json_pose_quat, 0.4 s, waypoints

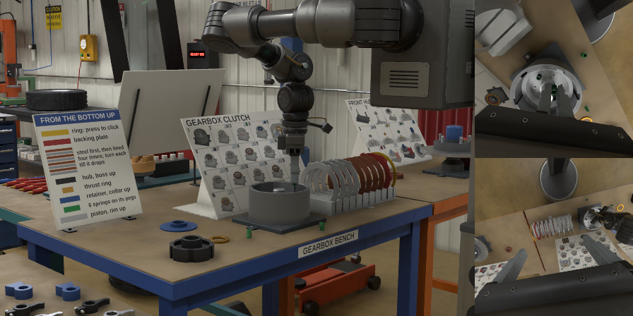R 356 -149 1356, 0 0 -100, 0 100 0, 110. L 405 107 942, 0 0 -100, -66 75 0, 11. Camera -720 1420 1268, 71 -69 -16, -70 -71 0
{"right": {"position": [0.356, -0.149, 1.356], "rotation": [0.000, 0.000, -1.000, 0.000], "gripper": 0.110}, "left": {"position": [0.405, 0.107, 0.942], "rotation": [0.001, -0.354, 0.935, 0.001], "gripper": 0.011}}

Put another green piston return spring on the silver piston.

{"right": {"position": [0.356, -0.150, 1.356], "rotation": [0.000, 0.001, -1.000, 0.000]}, "left": {"position": [0.405, 0.107, 0.892], "gripper": 0.000}}
